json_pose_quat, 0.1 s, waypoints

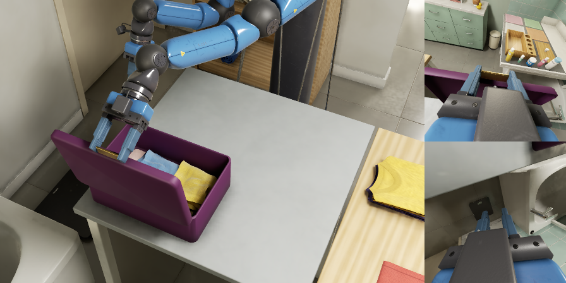R 437 -324 92, 37 0 -93, 93 0 37, 30. L 893 -35 355, 89 6 -46, 7 -100 0, 60. Base. Camera 1448 541 1225, -58 -34 -74, -50 87 0
{"right": {"position": [0.437, -0.324, 0.092], "rotation": [0.134, 0.695, 0.694, 0.134], "gripper": 0.030}, "left": {"position": [0.893, -0.035, 0.355], "rotation": [0.017, -0.853, -0.028, -0.522], "gripper": 0.060}, "base": [0.000, 0.000, 0.000]}

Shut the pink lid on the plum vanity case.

{"right": {"position": [0.436, -0.324, 0.092], "rotation": [0.133, 0.695, 0.694, 0.131]}, "left": {"position": [0.883, -0.036, 0.359], "rotation": [0.014, -0.854, -0.030, -0.519], "gripper": 0.056}}
